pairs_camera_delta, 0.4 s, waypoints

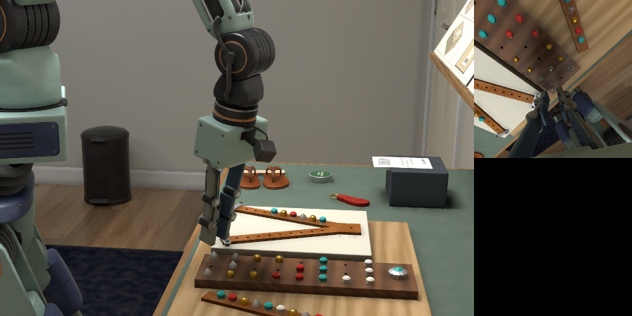R -33 108 1170, -16 91 39, -64 21 -74, 20. Base. Camera 498, 0 -96 -27

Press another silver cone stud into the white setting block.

position x=-2 y=+10 z=+6 rotation rx=-5.9 ry=-20.9 rz=-16.9 | base forward=+0 left=+0 turn_left=+0.0
